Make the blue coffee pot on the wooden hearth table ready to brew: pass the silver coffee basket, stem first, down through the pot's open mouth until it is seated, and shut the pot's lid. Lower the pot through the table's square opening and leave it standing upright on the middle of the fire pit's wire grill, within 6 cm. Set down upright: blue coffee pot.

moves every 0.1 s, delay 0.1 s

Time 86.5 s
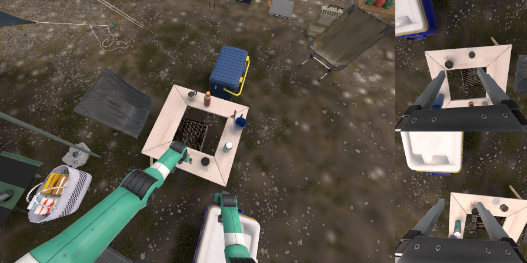C569 R532731238500600500405500532080e532627194 L479716287500600500405500532080e459611249

hold
B504499497
B513497488
B526493475
B539489463
B551485453
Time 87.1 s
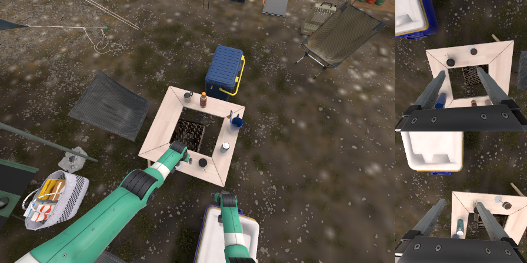C569 R532731238500600500405500532080e531626193 L479716287500600500405500532080e458611247

B559482445
B564480439
B566480437
B565480439
B561482443
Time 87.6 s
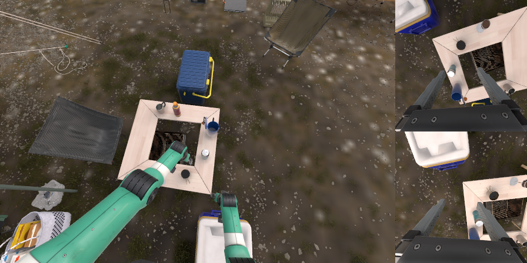C569 R532731238500600500405500532080e530627192 L479716287500600500405500532080e456611245

B554484449
B544487458
B532491469
B518495482
hold
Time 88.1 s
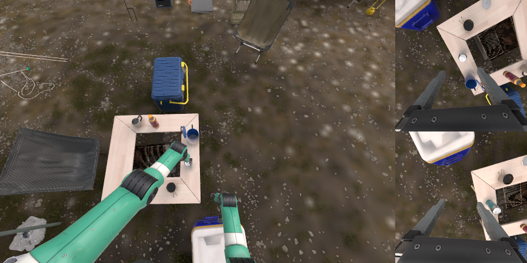C568 R532731238500600500405500532080e531627194 L479716288500600500405500532080e458611248

hold
hold
hold
hold
hold
R501497501505500500500
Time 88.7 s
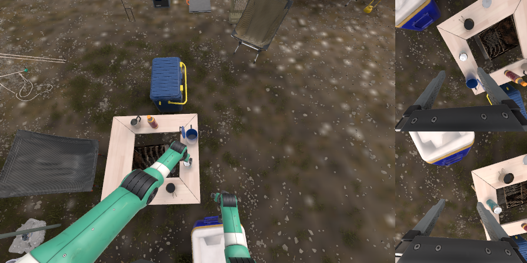C569 R532731238500600500405500532080e532627194 L479716287500600500405500532080e459611249

R502493501511500500500
R505482499518499499500
R507469497522499498500
R511452494525499497500
R514439491525499496500
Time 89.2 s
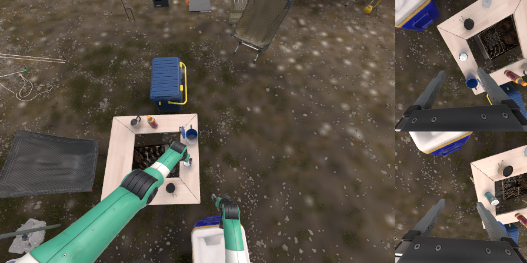C569 R533725238501598517405495531080e532629180 L479716287500600500405500532080e459611249

R516430488524499495500
R518426487522500494500
R518425486520500493500
R519425485518501492500
R519424485517501491500
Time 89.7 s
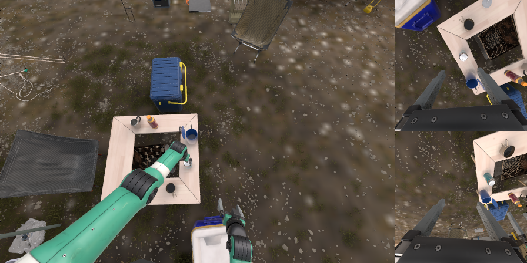C569 R540699233506589545404492528080e529627150 L479716287500600500405500532080e459611249

R519424485516502491500
R519424485517503490500
R519426486518504489500
R517435487517504489500
R515447490515503490500
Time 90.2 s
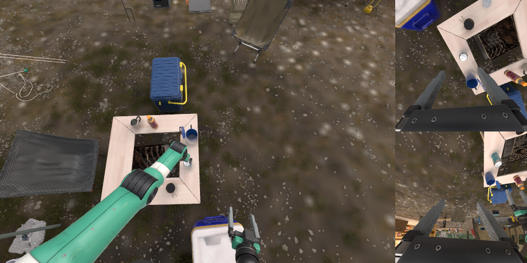C569 R547670227517575563405496530080e522617131 L479716287500600500405500532080e459611249

R510465494510502493500
hold
R503493499503501498500
hold
hold
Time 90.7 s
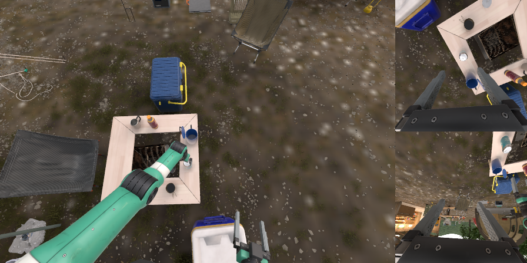C569 R550659225524566571405500532080e515611125 L479716287500600500405500532080e459611249

R500500500
hold
hold
hold
hold
L497501501500499500500
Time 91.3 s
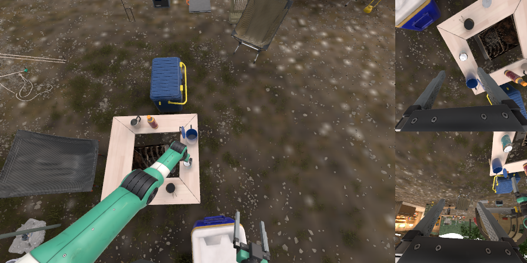C569 R550659225524566571405500532080e516611124 L479716287500600500405500532080e459611249

L491503502501497500500
L481507505502495499500
L468512507503491498500
L455516508504488498500
L442519507506483498500
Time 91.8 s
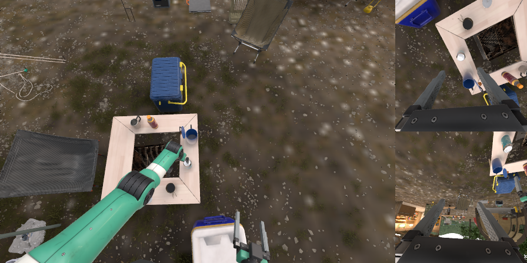C569 R550659225524566571405500532080e516611124 L473718289501600502404500527080e456613248

L431522503508480498500
L421523497509477498500
L413523489510475499500
L409521479511472500500
L407518468512470501500
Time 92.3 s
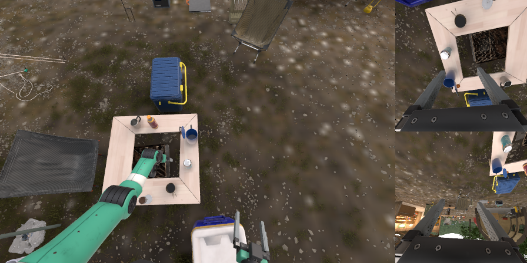C569 R550659225524566571405500532080e516611124 L445726288502599512400502499080e442621239

L410514456512468503500
L415509446512468504500
L423504438512467505500
L433498432512467506500
L445493428511468507500
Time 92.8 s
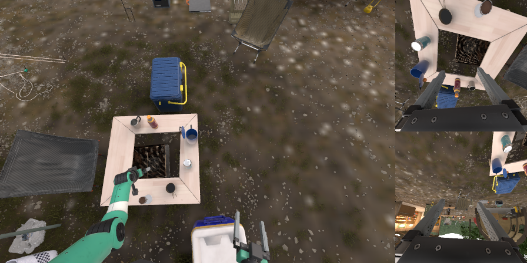C569 R550659225524566571405500532080e516611124 L413731270491596526409503459080e434629215

L456488428509469508500
L467484430508471509500
L476481435507472509500
L484480441506475509500
L490480449504478508500
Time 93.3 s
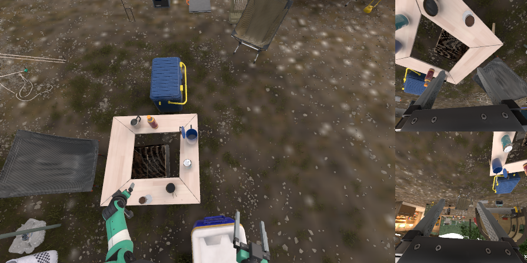C569 R550659225524566571405500532080e516611124 L398726243471591530431502428080e447629194

L494481458503481507500
L497484466502485506500
L499487475502488504500
L500492484
hold
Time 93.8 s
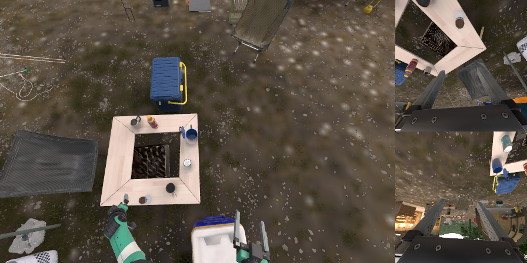C569 R550659225524566571405500532080e516611124 L397719229458587525449500414080e461625189

L499498496
hold
hold
L500500500
hold
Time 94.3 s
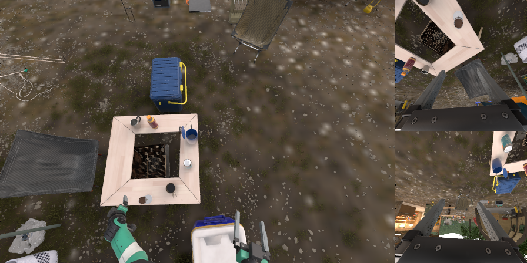C569 R550659225524566571405500532080e516611124 L397719227457587525450500413080e464624190

hold
R500502500 L500503500
R500506500e501507500 L500507500e499506498
R500512500e501513500 L500512500e499512498
R500518500e501520500 L500518500e500519498
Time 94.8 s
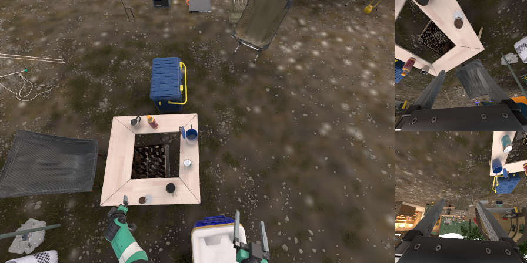C569 R550659225524566571405500532080e516610124 L397719227457587525451500413080e463624190

R500523500e501525500 L500523500e501524498
R500529500e500528500 L500528500e500528499
R500534500e500530501 L500533500e498531500
R500535500e500531501 L500535500e497531501
R500535500e500531501 L500535500e497531501
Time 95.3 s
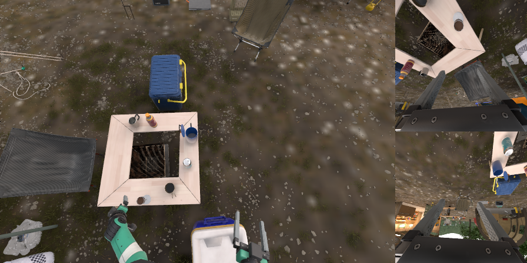C569 R550660225524566571405500532080e516610124 L397719227457587525451500413080e463623190

R500532500e500530500 L500533500e498530500
R500531500e500530500 L500531500e499530500
R500530500e500530500 L500530500e500530499
R500530500e500530500 L500530500e500530499
R500529500e500530500 L500529500e501530499
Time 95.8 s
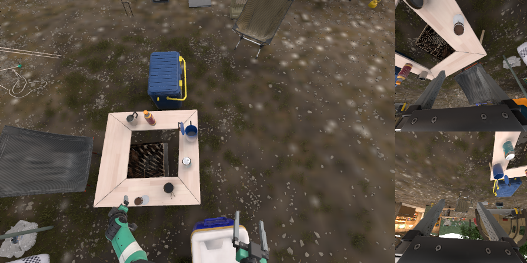C569 R550661225524566571405500532080e516610124 L397720227457587525451500413080e462623190

R500530500e500530500 L500530500e500530499
R500529500e500530500 L500529500e501530499
R500530500e500530500 L500530500e500530499
R500531500e500530500 L500531500e500530500
R500530500e500530500 L500530500e500530500
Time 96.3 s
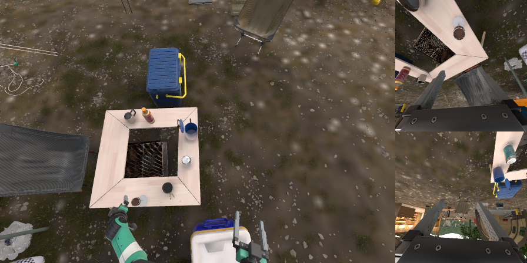C569 R550661225524566571405500532080e516610124 L397720227457587525451500413080e462623190

R500531500e500530500 L500530500e500530500
R500529500e500530500 L500529500e500529499
R500529500e500530500 L500530499e500529499
R500529500e500530500 L500530499e500530499
R500530500e500530500 L500530500e500530499
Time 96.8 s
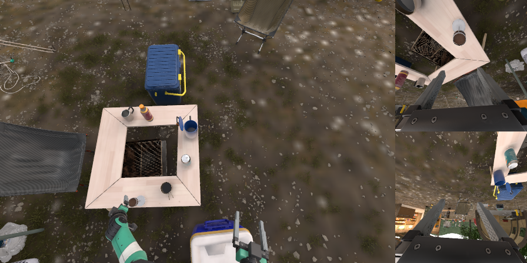C569 R550661225524566571405500532080e516610124 L397720227457587525450500413080e462623190

R500530500e500530500 L500529500e500530499
R500530500e500530500 L500530500e500530499
R500530500e500530500 L500530500e500530499
R500529500e500530500 L500530500e500530499
R500530500e500530500 L499530500e500530499
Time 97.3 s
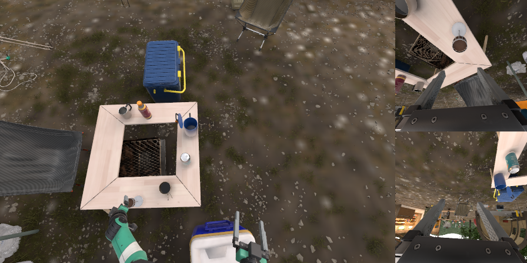C569 R550661225524566571405500532080e516610124 L397720227457587525451500413080e462623190

R500530500e500530500 L499529500e500530499
R500529500e500530500 L500529500e501530499
R500526500e500530500 L500526500e502529498
R500521500e500527499 L500522500e504526497
R500516500e500521500 L500516500e503519497
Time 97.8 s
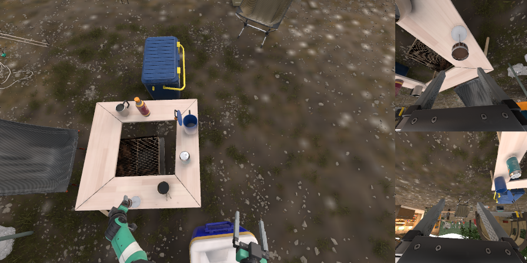C569 R550660225524566571405500532080e516610124 L397720227457587525451500413080e463623190

R500510500 L500510499e502512498
hold
hold
L500501500
hold
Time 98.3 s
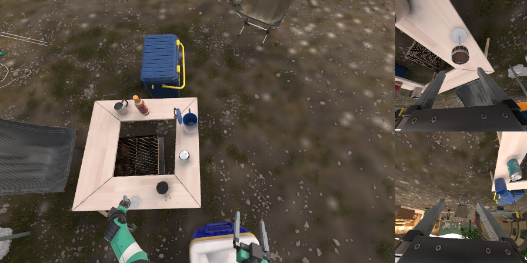C569 R550659225524566571405500532080e516611124 L397718227457587525451500413080e464624190

hold
hold
L500503500500500501493
L499516501
L498530502500500501488
L498540502
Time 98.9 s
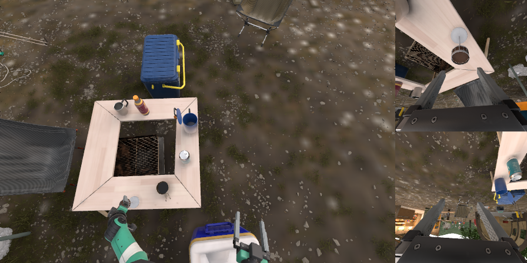C569 R550659225524566571405500532080e516611124 L397719227457587525451500413079e463624190

L498541501
L499530500
L500517500
hold
L501502500500500500479
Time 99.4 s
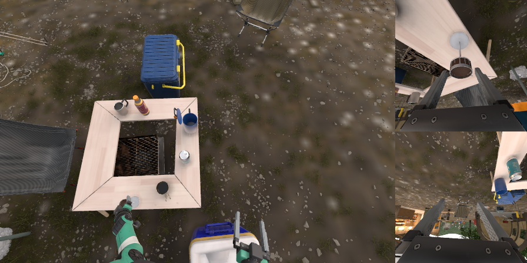C569 R550659225524566571405500532080e516611124 L396732228456586525450500413068e453628195

hold
hold
hold
hold
hold
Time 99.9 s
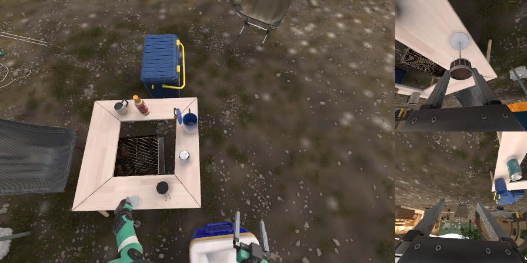C569 R550659225524566571405500532080e516611124 L396733228456586525450500413053e452628195

L500500500500500499493
L500500500500500499504
hold
L500500500500500500500
hold
hold
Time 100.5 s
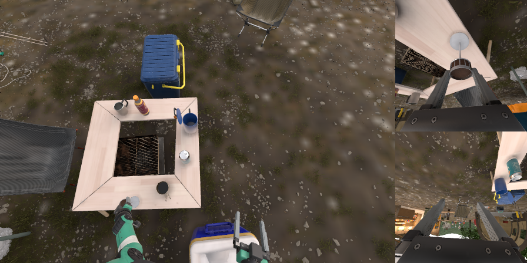C569 R550659225524566571405500532080e516611124 L396733228457587525451500413053e452628196

hold
hold
hold
L500486500
L500471500
L500451500
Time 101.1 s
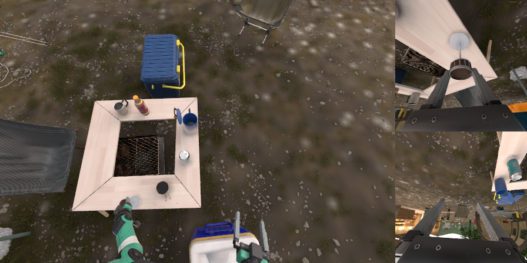C569 R550659225524566571405500532080e516611124 L396731228456586525451500413053e453628195

L500439500
L500431501
L499427501
L500427500
L500429499
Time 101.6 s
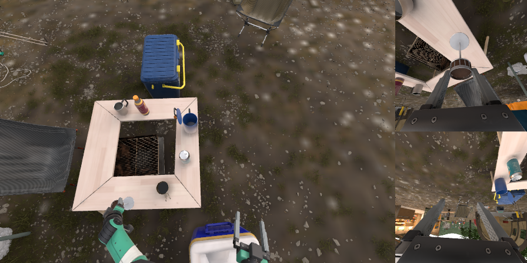C569 R550659225524566571405500532080e516611124 L396708228457587525451500413053e467622187

L501439497500499501500
L502451496500498501500
L502469496
hold
hold
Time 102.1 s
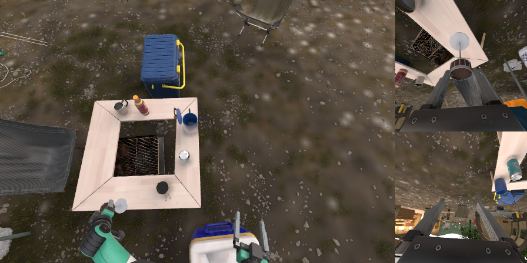C569 R550659225524566571405500532080e516611124 L397688226456586524452500412053e475617182

hold
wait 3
B501500499
B507499497
B517497492
B527495487
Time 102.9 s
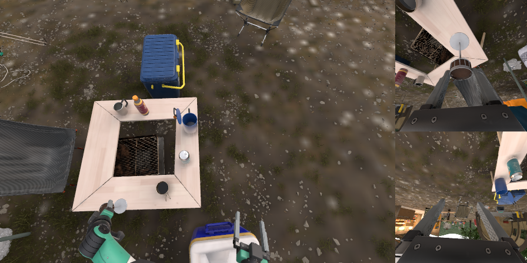C569 R550659225524566571405500532080e516611124 L397687226455586524452499412053e475616182

B536494483
B544493479
B552491476
B559490472
B564488470
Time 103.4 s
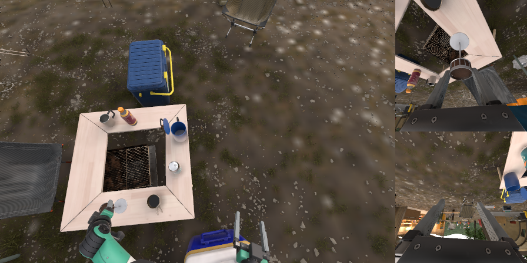C569 R550659225524566571405500532080e515611122 L397687226455586524452500412053e474616180

B569488467
B572487465
B575486464
B576486464
B576486464
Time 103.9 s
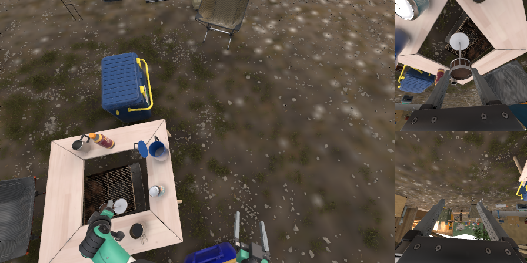C569 R550659225524566571405500532080e515611121 L397687226455586524452500412053e473616179

B574486465
B571487466
B567488468
B563489470
B557490473
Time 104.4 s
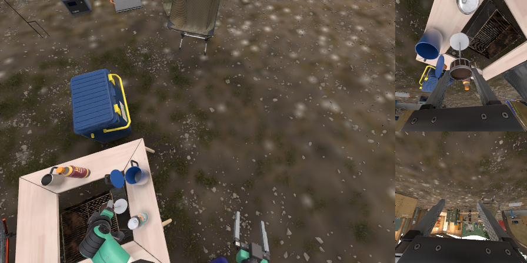C568 R550659225524566571405500532080e515611121 L397687226455586524452500412053e474616179

B550491476
B542492479
B534494484
B525496488
B516498493
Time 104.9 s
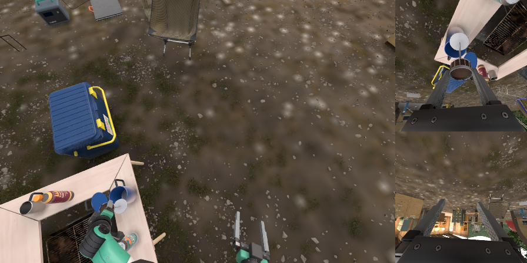C568 R550659226524566571405500532080e516611124 L397687226455586524452500412053e475616182

B507501496
B505510497
B509522494
B514530492
B513528492
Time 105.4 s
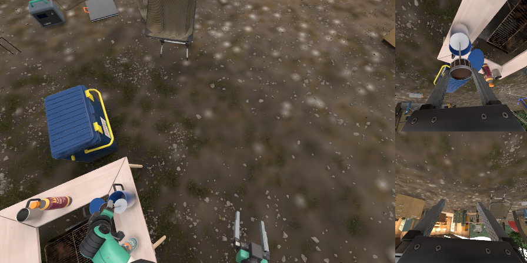C569 R550659225524566571405500532080e516611125 L397687226455586524452499412053e475616183

B507516496
hold
hold
hold
hold
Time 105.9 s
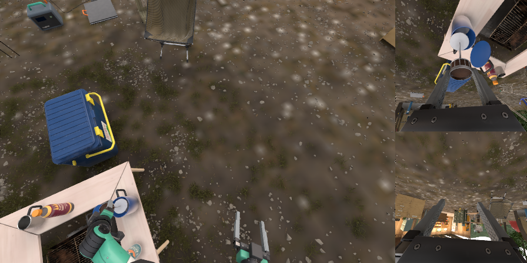C569 R550659225524566571405500532080e516611124 L397687226455586524452500412053e475616182

hold
hold
hold
hold
hold
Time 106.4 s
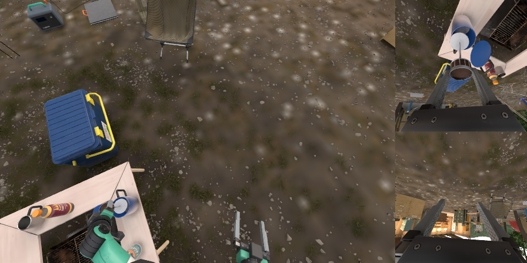C569 R550659225524566571405500532080e516611124 L397687226455586524452500412053e475616182

hold
L492506495500495500500
L485514491500491499500
L483526491500491499500
L487536493500493499500
L494545496
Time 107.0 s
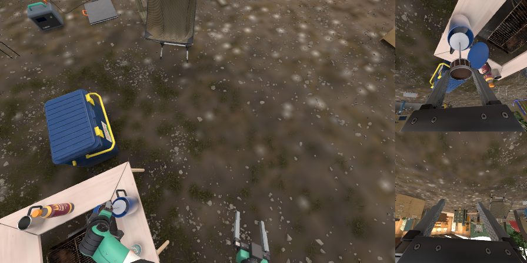C569 R550659225524566571405500532080e516611124 L393692224454587521459500409053e474618187

L498551498
L500555499
L501557499
L501560499
L501562499
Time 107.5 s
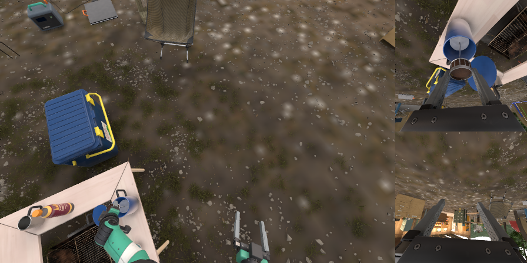C569 R550659225524566571405500532080e516611124 L392712224454587520461500408053e468622191

L501557500
L501549500500500500510
L501532499500500499507
hold
hold
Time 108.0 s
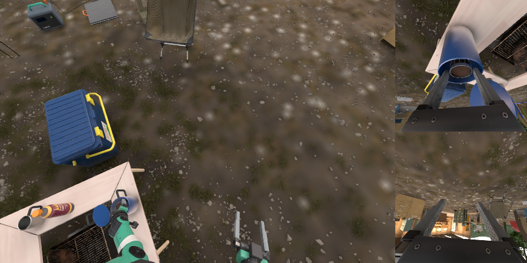C569 R550659225524566571405500532080e516611124 L392731224454586520461500408060e455627197

hold
L501501500
hold
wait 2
L500486500
L500471500
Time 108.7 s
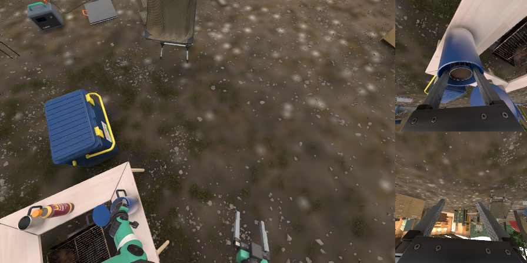C569 R550659225524566571405500532080e516611124 L392732224455587520461501408060e453628198

L500454500499501501500
L500444500498502501500
L500438500498503501500
L498434499498502501460
L492432495498500501460
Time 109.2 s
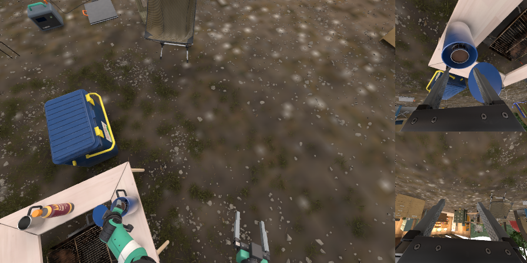C569 R550659225524566571405500532080e516611124 L392714223455587519459499409060e464624192

L485433489497496501460
L471439480498490503460
L460450473498486506460
L448468467499483508472
L443487466498483507500
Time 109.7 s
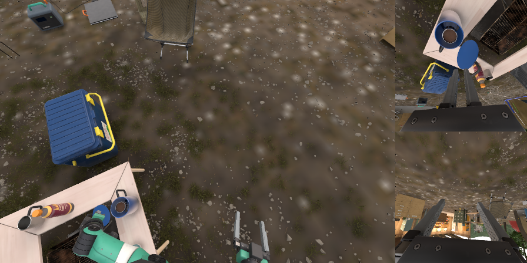C569 R550659225524566571405500532080e516611124 L384691218450586513467495406006e472621195

L452512471497488502500
L468530481496494496500
L497533497496503493500
L523526511496510492500
L542517522496517493500
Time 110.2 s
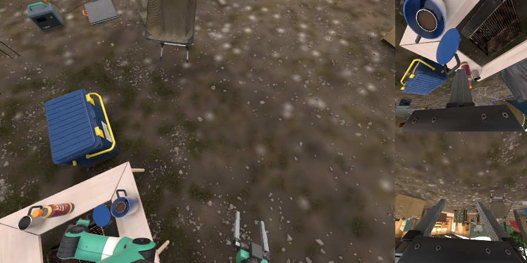C569 R550659225524566571405500532080e516611124 L371696209450586504477492403000e461626203

L552513526496521493500
L551514526496523493500
L547517525496524493500
L542523523496524492500
L538528521495524491500
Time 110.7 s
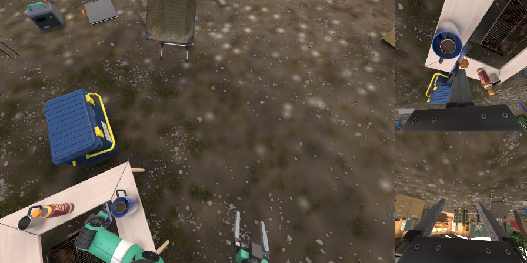C569 R550659225524566571405500532080e516611124 L388702219460591512451490413000e467623196

L534533518494522490500
L528536515493521490500
L522537512493518490500
L517535509494515491500
L512531506495511492500
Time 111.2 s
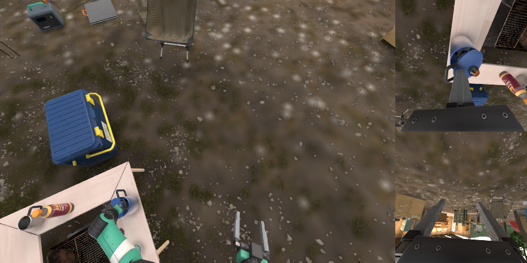C569 R550659225524566571405500532080e516611124 L400715226476596513428491431000e461625190

L509524504496508493500
L504506503498506498500
L499489504502505502518
L487479512505506506500
L474479522507507507532
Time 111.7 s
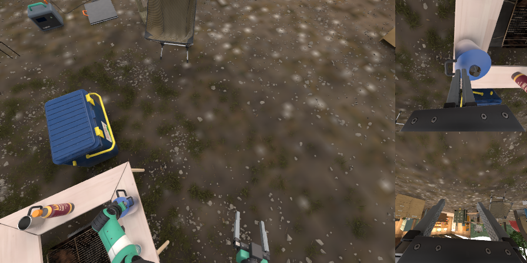C569 R550659225524566571405500532080e516611124 L402719228481597512421492440010e456627192

L461484532507508507500
L455489536507508505513
L460494532505507503500
L468497525504506502500
L480498516
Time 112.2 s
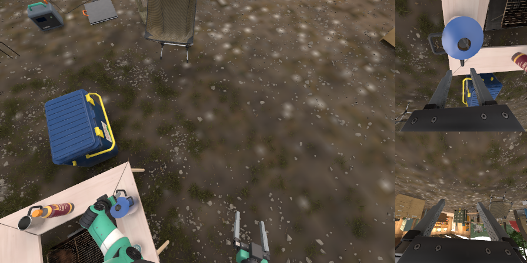C569 R550659225524566571405500532080e516611124 L388714238476595522416491447044e451628196

hold
L496500503
hold
hold
hold
R500501500
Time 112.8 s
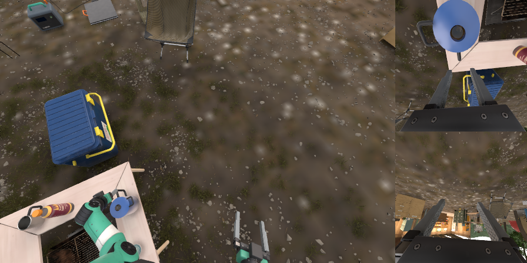C569 R550659225524566571405500532080e516611124 L384714241476594524414491449044e447629199

R500505500e500505500 L500505500e501505499
R500514500e500514500 L500513500e501513500
R500522500e500522500 L500522500e501522500
R500527500e500527500 L500527500e501527500
R500525500e500527500 L500526500e501527499
R500518500e500520500 L500519500e501520499
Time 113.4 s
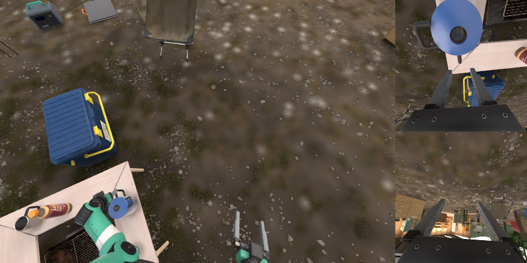C569 R550659225524566571405500532080e516612124 L384714241476594524414491449044e446630199

hold
hold
L500501500
hold
hold
